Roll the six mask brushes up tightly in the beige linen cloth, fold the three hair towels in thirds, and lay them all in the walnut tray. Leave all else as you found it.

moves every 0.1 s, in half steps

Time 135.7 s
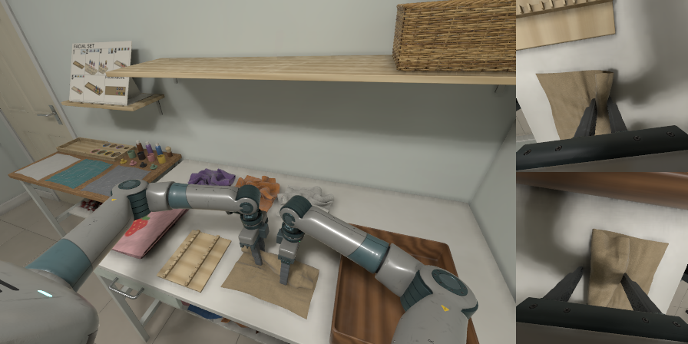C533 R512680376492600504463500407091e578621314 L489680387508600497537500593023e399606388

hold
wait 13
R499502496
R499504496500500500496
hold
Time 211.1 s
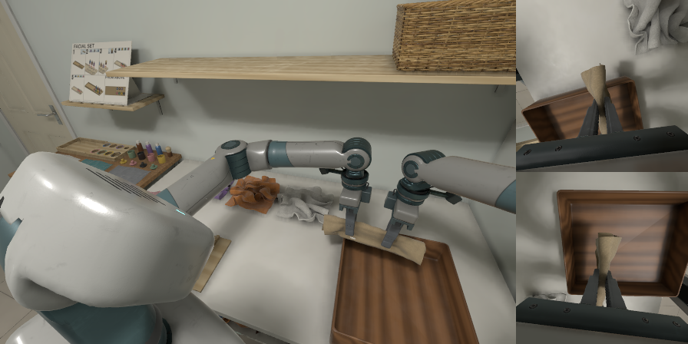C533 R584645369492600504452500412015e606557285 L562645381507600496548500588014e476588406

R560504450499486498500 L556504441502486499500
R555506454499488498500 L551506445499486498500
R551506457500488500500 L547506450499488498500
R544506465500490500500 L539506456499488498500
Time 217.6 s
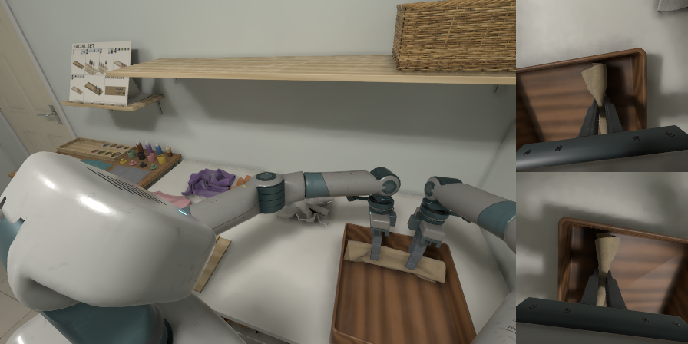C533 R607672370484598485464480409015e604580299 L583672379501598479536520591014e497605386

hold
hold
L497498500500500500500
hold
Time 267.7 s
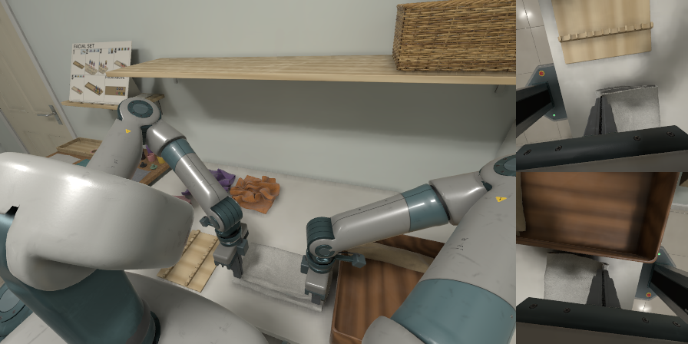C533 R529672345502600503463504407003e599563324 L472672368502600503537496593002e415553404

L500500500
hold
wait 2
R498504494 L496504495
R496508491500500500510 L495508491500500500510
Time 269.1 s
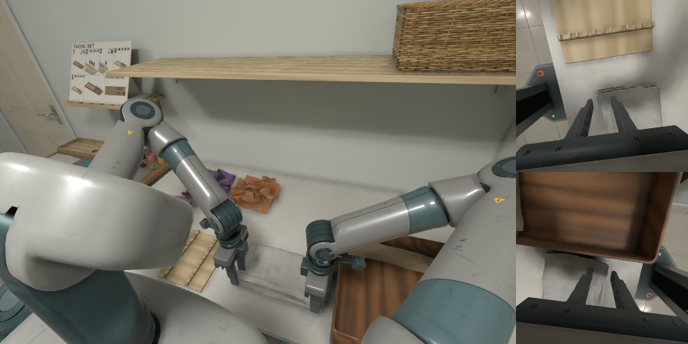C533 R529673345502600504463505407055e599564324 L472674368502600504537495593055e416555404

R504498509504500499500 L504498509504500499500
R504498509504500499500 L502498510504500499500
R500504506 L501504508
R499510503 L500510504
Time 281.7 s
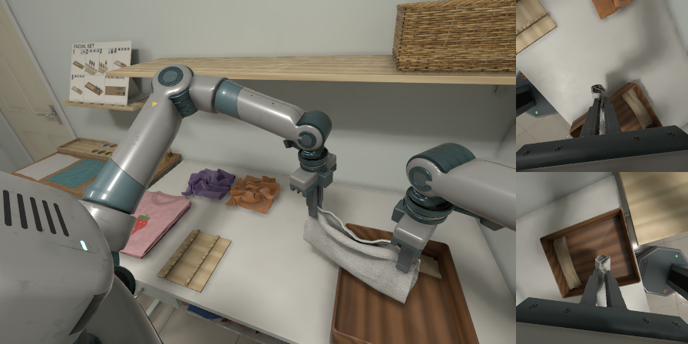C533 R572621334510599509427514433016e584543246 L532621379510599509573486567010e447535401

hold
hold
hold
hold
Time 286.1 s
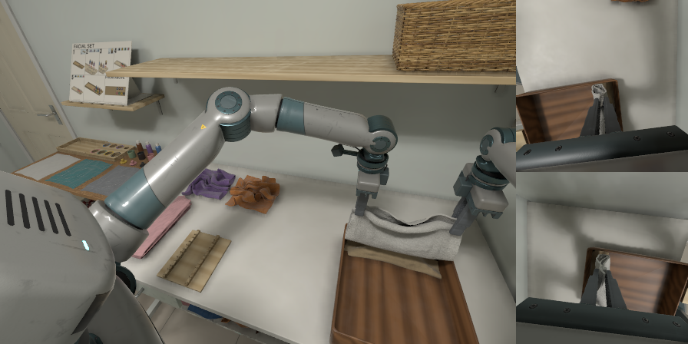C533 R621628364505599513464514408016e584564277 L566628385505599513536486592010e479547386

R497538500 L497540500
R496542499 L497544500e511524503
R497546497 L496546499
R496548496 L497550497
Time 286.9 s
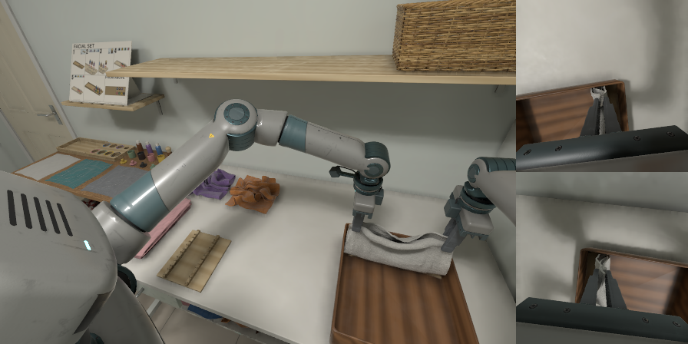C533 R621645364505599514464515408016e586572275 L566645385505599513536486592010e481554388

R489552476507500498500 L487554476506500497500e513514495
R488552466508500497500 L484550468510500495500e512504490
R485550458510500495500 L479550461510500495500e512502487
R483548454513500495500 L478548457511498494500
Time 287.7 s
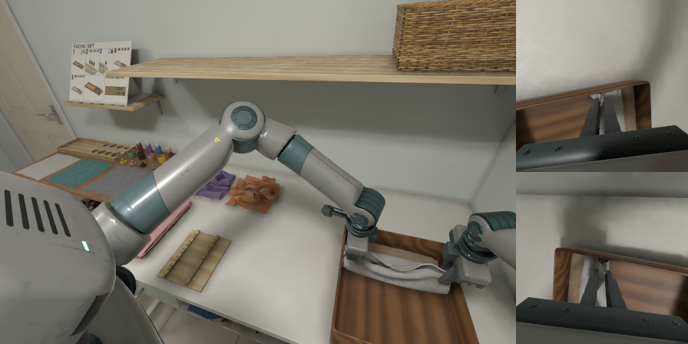C533 R616662350510596526465528411016e594576252 L560662372510596526535472590010e485554384

R477538451513500495500 L476538453513500495500
R479534453511500497500 L477534454513500495500
R479530455511498497500 L478532457513500495500
R482526458510498498500 L479528458510500495500
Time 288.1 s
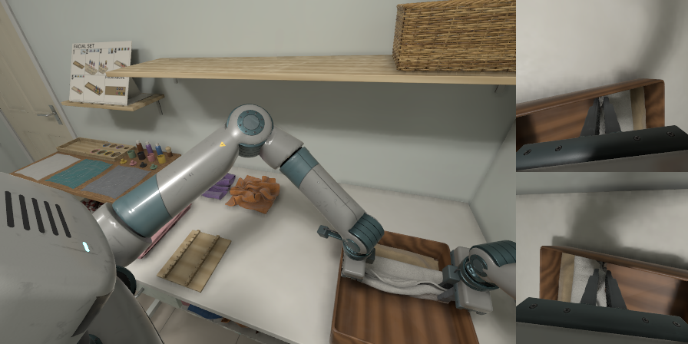C533 R613668342512594532466534413015e596579241 L557668364512594532534466588010e488555379

R482524461508500497500 L481526462508500497500e522526485
R483522465508500497500 L482524467508500497500e520534494
R484522468507500496500 L484522471508500497500
R486518471506500497500 L485518472508500497500
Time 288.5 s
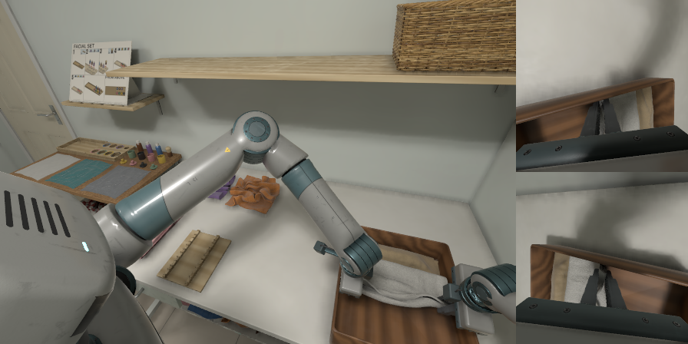C533 R611672336514592536467539414015e597581232 L555672358514592536533461586010e492558377

R489512476504500498500 L487512476
hold
R494500495
hold
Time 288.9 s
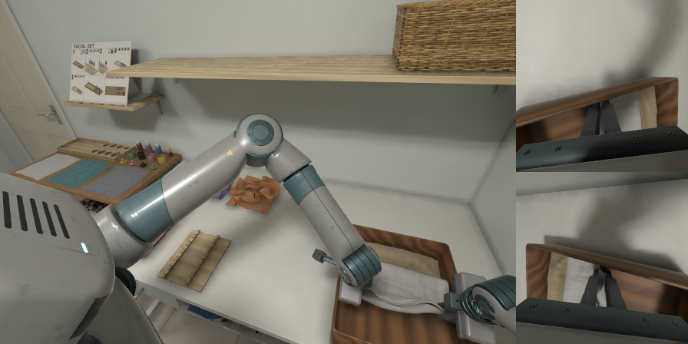C533 R610673334515591538467541415015e597583228 L554673356515591538533459585010e493559375

hold
L497498500
hold
R499496499500500500505 L497498500500500500510
R497498497496500502500 L497498497496500502500
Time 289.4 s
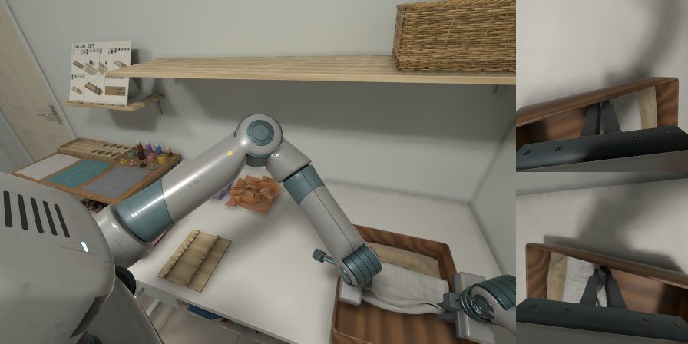C533 R610673334514591538467540415016e597583228 L554673356514591538533460585020e493559375

R496498493492500503510e499488518 L496498493492500503513
R494498492489500503507e499488524 L495498490489500503500
R493496490487500505508 L494498492487500505511
R491498489485500505500 L494498489485500505500
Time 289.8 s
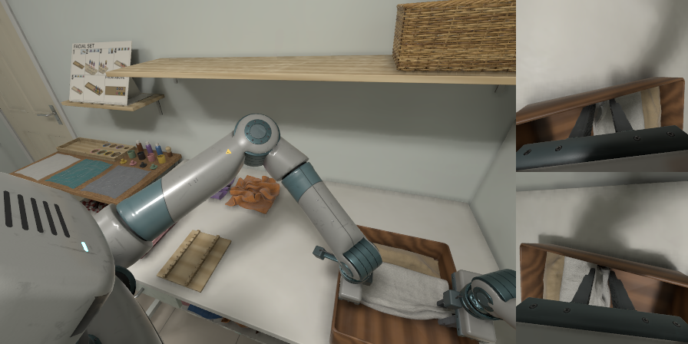C533 R610673333513594533466535413033e597581231 L553673355513594533534465587034e492560377

R493496490485500505512 L494498489485500505511
R493498490485500505500 L494498489485500505500
R491498492486500506500 L494498489486500506500
R490498485486500506500 L492498485486500506500
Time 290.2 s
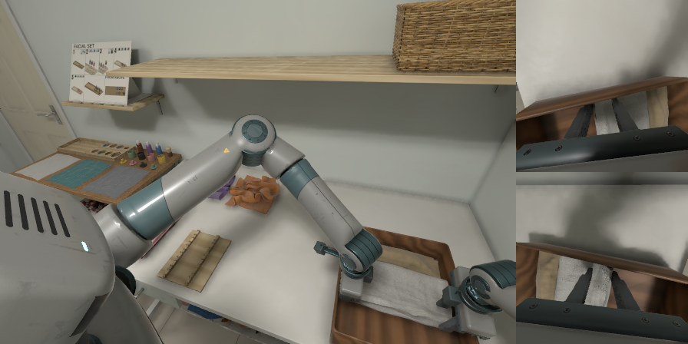C533 R609673331509597524465526410045e597579234 L553673353509597524535474590045e490562381

R489496479486500506500 L491498480486500506500
R487496474483500506500 L488498475483500506500
R486498471483500506500 L486498471483500506500
R486498471480500506500 L485498469480500506500e493516516
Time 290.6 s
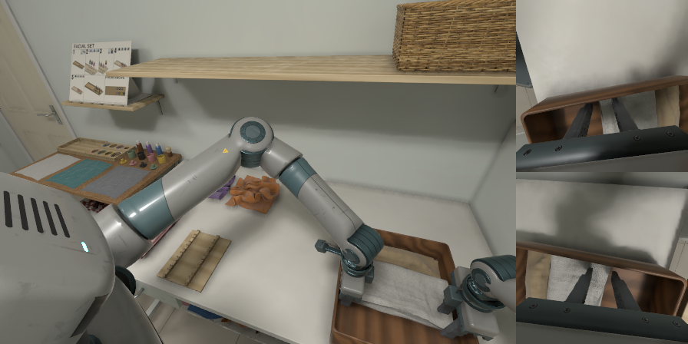C533 R607673327506599515464516408045e596578236 L551673349506599515536484592045e489564384

R485498469480500506500 L485498469480500506500
R486498471480500506500 L486498471482500508500
R487494474483500506500 L487496474483500506500
R489480479 L489482479
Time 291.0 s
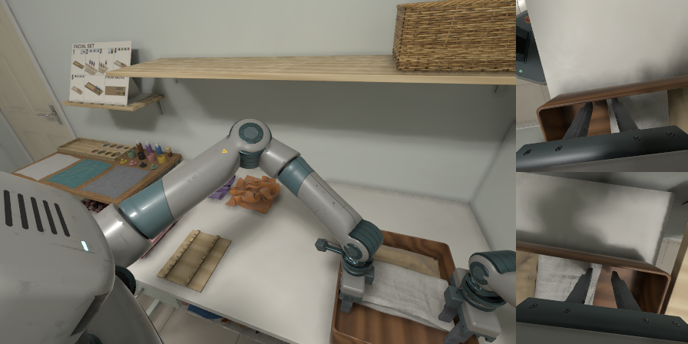C533 R605673322502600505464505407045e596577238 L549673344502600505536495593045e488566386

R491462486e497482500 L491464486
R493442496e496472496 L497442494
R496426504e493462502 L501426501
R498416517 L509416514501500499500
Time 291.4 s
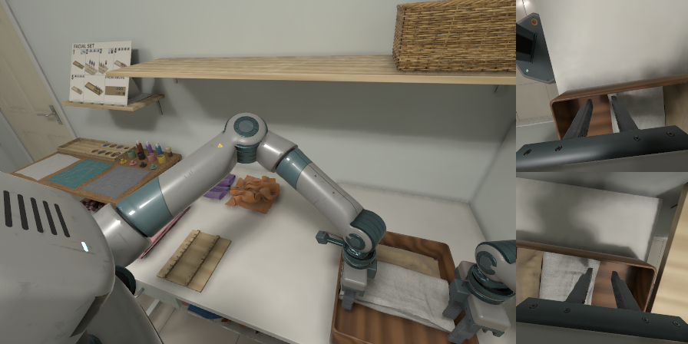C533 R605664322502600504464504407045e596573237 L549664343502600504536496593045e486562387

R499410527501500499500 L513412524
R501414537 L518416531503500500500
R504422542 L519422535e489470497
R504436542 L521436536e491478497
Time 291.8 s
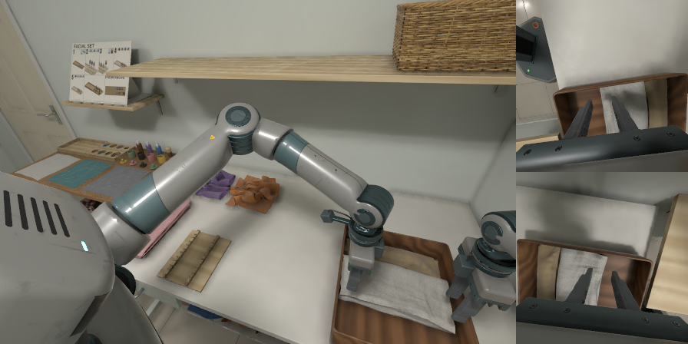C533 R606651327502600505464505407045e594567240 L553651348502600505536495593045e483556387

R504450540 L518450533
R502470527 L512470522
R500484514 L505484513
L502494504501500499500
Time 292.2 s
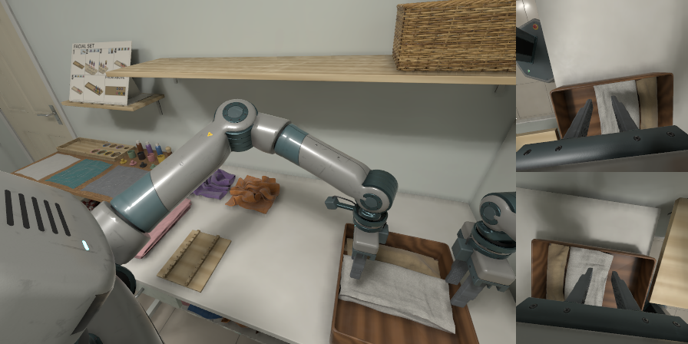C533 R606646332502600504464505407045e593565245 L555646352501600505536495593045e482554387

hold
L497498500
hold
B501500504
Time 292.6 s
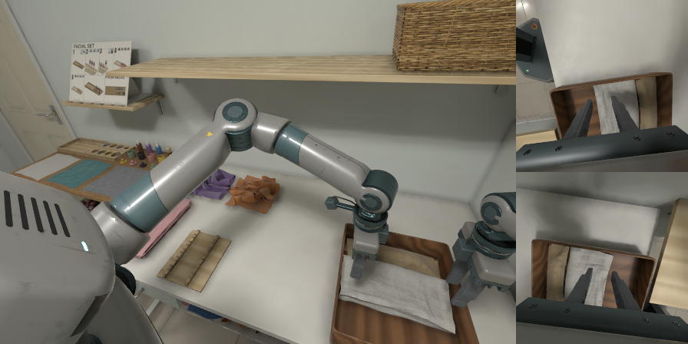C533 R606646332502600505464505407045e593565245 L555646352502600505536494593045e482554387

B502501515
B504502531
R496498504500500500500 B506504546
B508505559
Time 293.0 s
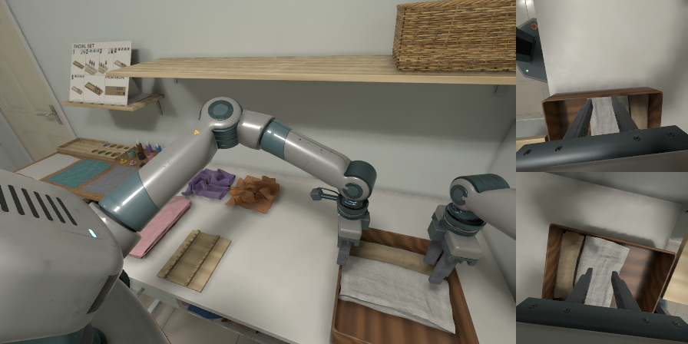C533 R600646350501600505473505404045e594565259 L546646365501600506527494596045e472554392

B509505568
B509505573
B509506573
B509506569
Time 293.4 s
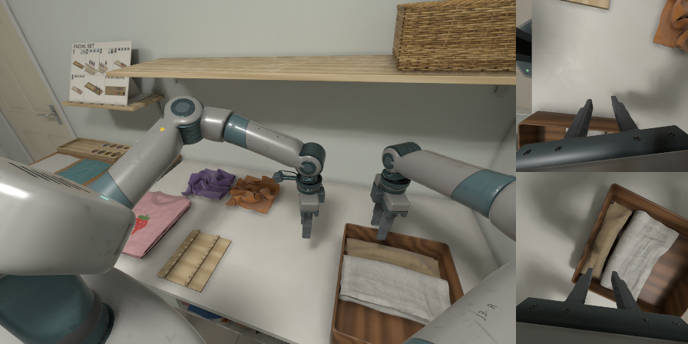C533 R579646387500600505493505400045e593565295 L524646390500600505506495600045e447554401

B508505561
B506503550
B504502535
B502501518
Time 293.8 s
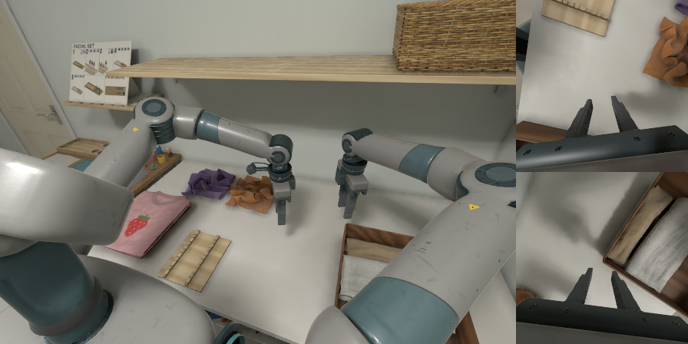C533 R563646407500600505506505400045e588565321 L508646403500600505493495600045e427554404

hold
hold
hold
hold
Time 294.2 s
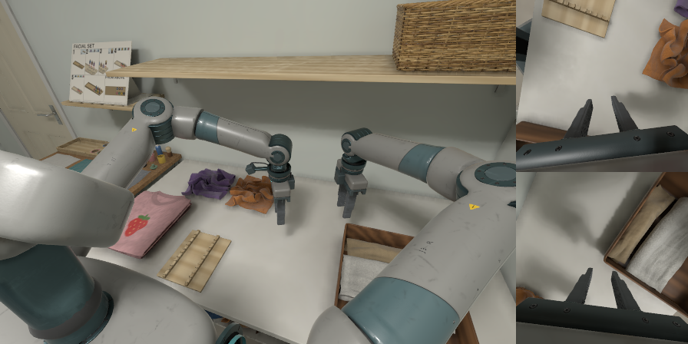C533 R563646407500600505507505400045e587565322 L508646403499600506493494600045e426554404

R496498500
hold
hold
hold
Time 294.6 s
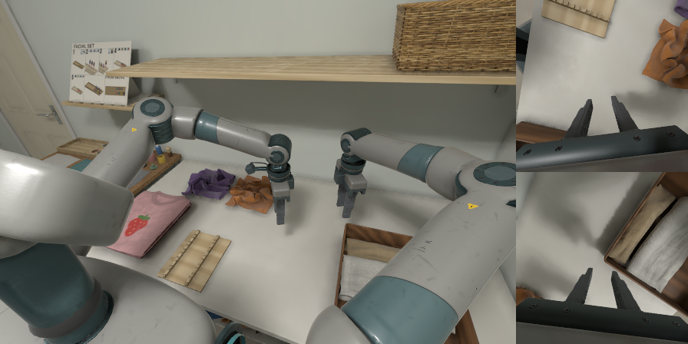C533 R563646407500600505507505400045e587565322 L508646403500600506493494600045e426554404

hold
hold
R481496505500502500500 L483498511500502500500
R465494514500506500500 L470498523500506500500
R444494522500508500500 L455498537500508500500
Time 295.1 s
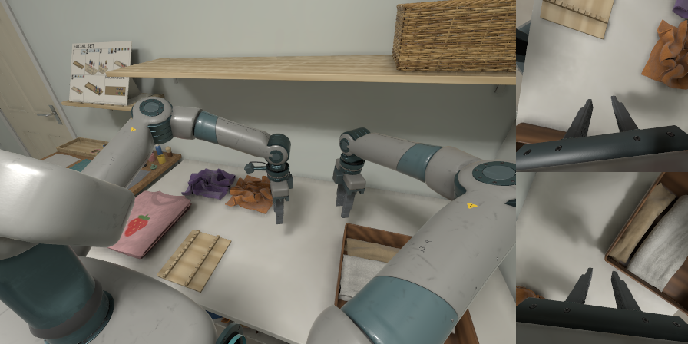C533 R561646407499600505505505400045e587565323 L506646404499600506494494600045e424554404

R435496530500510500497 L447500545500510500497
R428500535500510500500e457496556 L441500551500510500500e444510522
R423502539500512500500e453496560 L437500557500512500500e442510521
R418504543500514500500e446498564 L434502562500514500500e437512521
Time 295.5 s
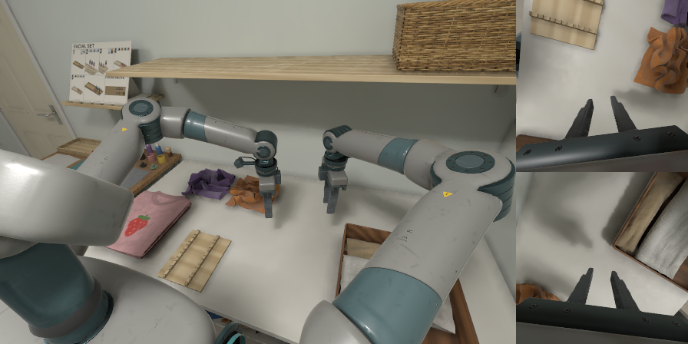C533 R550646413500600505500505400042e581563331 L497646413500600505500495600042e415555408

R413506547500514500500e441502568 L430502568500514500500e435516521
R410512551500514500500e435506571 L427504572500514500500e433520522
R409514553502514499497 L427506576500514500497e435522519
R406518556502516499500 L426508579500516500500e436524517
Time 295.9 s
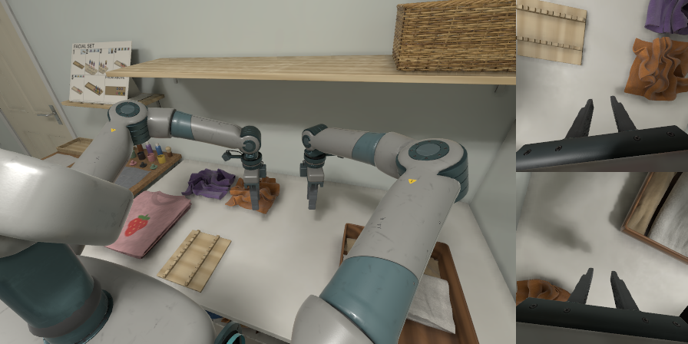C533 R536648421500600505491505400039e571563342 L486647424501600505509495600039e404557411

R406520556502516499500 L425508583500516500500
R407524558500516500500 L427510583502516499500
R407526558500516500500 L428512584502516499500
R409530558500516500500e410530566 L432516583502516499500
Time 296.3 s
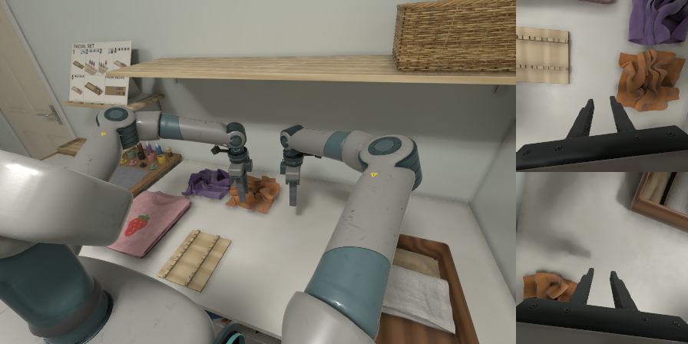C533 R521652431501600504482505402039e558567353 L474649438501600505518495598039e393561414

R412534554502516499496 L433518580501516502497
R417536552502514499500 L437522579501514502500e471532509
R423540550502514499500 L440526576501514502497e475534508
R429544548503514501500 L444532571502514499500e480538510
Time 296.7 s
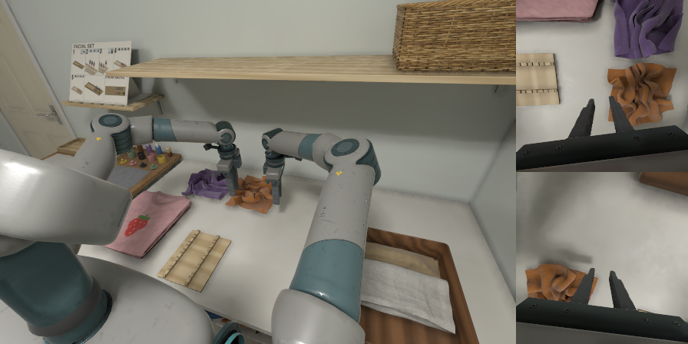C533 R507658440502600504474505404035e543572363 L463653452501600505526495596035e386566415

R435546543503514501500 L451536567502514499500e484540508
R442548538503512501500 L456542558502512499500e488542509
R450548532502512499497 L465544548500512500500e501540508
R461548526502510499497 L475546536501510502500e505540507
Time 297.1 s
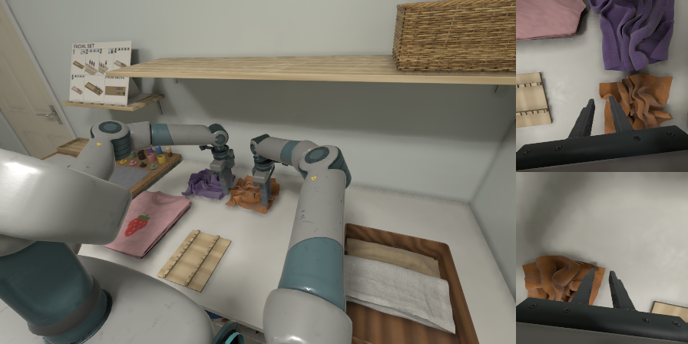C533 R497666448502600505467505406032e531579369 L456660462502600504533495594035e383572416

R471544518500508500500 L484544524501508502500e507540506
R483530511 L492532512e510526504
L497516503502502499500e505514502
R497502499502502499500 Le505510502
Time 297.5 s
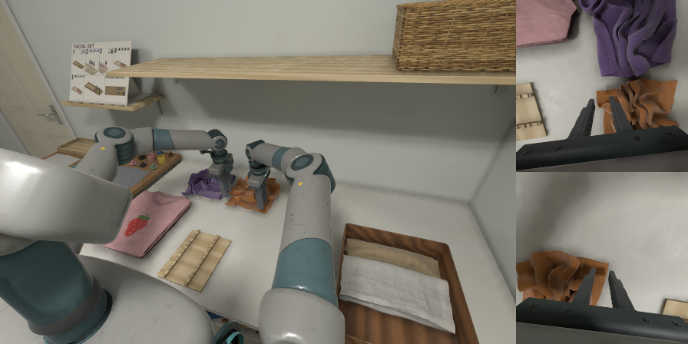C533 R493672451502600504463504407032e525585371 L454666466502600504537495593035e383576417

hold
hold
L499498498
R501500497 L499504498
